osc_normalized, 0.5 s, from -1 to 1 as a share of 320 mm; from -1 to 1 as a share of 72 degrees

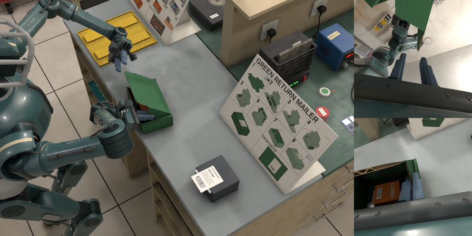R 494 -95 953, 87 -2 -49, -4 -100 -2, 2. L 460 122 1029, -23 -96 18, 65 -1 76, 30. Base. Camera 247 -1022 2278, 21 54 -82, 93 -38 -1

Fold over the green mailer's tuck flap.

[0.000, 0.000, 0.000, 0.000, 0.000, 0.000, 1.00, 0.028, -0.131, 0.015, 0.002, 0.029, -0.008, 0.74, 0.000, 0.000, 0.000]
